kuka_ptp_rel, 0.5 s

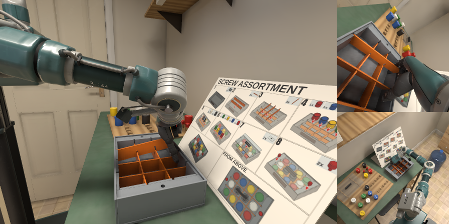R joints 55 79 -67 66 133 -70 -112, 483 -483 938, 28 1 -96, 18 98 6, 66, tips 15 -8 124, 15 100 125, 6 44 75, -10 40 66, -21 39 60. Torso joints 739. Base. Camera 284 -882 1162, 42 88 -25, 91 -42 3

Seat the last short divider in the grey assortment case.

PTP_REL {A1 -0.32, A2 -0.04, A3 0.43, A4 -1.41, A5 0.26, A6 -0.94, A7 -1.11}
GRIP(66.3)
SET_middle({middle_x -0.6, middle_y -0.3, middle_z -0.2})
SET_base({forward 0.1, left -0.1, turn_left 0.08})
